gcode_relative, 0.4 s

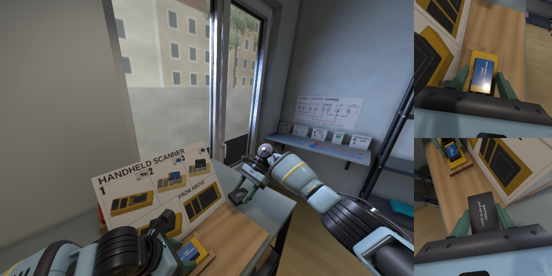R 633 -256 88, -16 63 -76, 97 24 -1, 55. L 489 -15 48, 31 -59 -75, -88 -48 1, 60. Base. Camera 216 -21 501, 92 -21 -33, -22 -98 0

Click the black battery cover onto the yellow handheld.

T1 G91 G1 X-15.9 Y27.2 Z3.5 A0.0 B0.0 C0.0 S45.4
T2 G91 G1 X-1.6 Y5.2 Z28.4 A0.6 B0.5 C0.5 S60.1
